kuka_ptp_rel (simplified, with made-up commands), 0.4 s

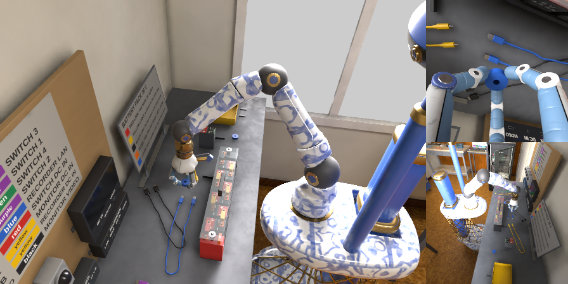R joints 39 40 51 103 -38 56 -50, 521 -14 130, 1 -1 -100, 20 98 -1, 25, tips 0 -20 146, 17 10 146, -19 11 146. Torso joints 556. Base. Camera 304 771 1075, 11 -73 -67, -99 -16 2

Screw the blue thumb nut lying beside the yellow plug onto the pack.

PTP_REL {A1 3.07, A2 -2.26, A3 15.55, A4 7.13, A5 -2.50, A6 4.55, A7 -29.81}
GRIP(10.6)
